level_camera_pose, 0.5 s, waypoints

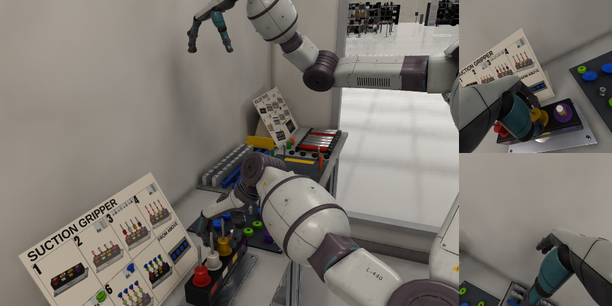R -69 87 1226, 0 100 0, -91 0 42, 119, tips 21 -14 152, 30 130 154, 6 130 155. L -38 560 788, 2 100 1, 98 -2 -20, 29, tips 22 -33 153, 33 -83 154, 9 -83 154. Base. Camera 670, -1 36 93, 100 4 0
R483522556500600500409500542119t500500500i500500500m500500500 L491640447502600501598498480029t500500500i500500500m500500500 B500500500

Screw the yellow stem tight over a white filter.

R482522556 L490640447501600500594499535027t499498500i500499500m500504500
